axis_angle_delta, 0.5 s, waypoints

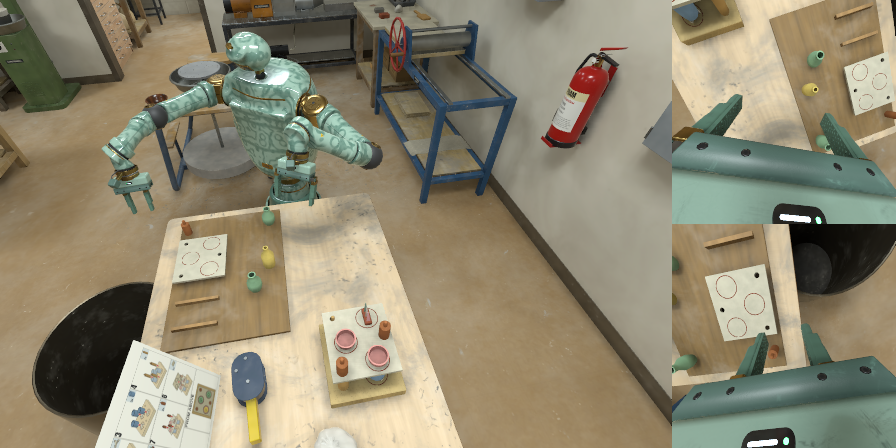R 686 -134 1002, 20 18 -96, 65 -76 -1, 47. L 478 374 1081, 35 2 -94, 9 -100 2, 110. Base. Camera 1167 900 1828, -61 -34 -72, -46 89 -3

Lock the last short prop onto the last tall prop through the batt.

right position: 0.0 0.0 -0.1; rotation: -0.79 -0.13 0.60 0.8
left position: 0.1 0.0 0.0
base: 3.2 -1.9 -0.1
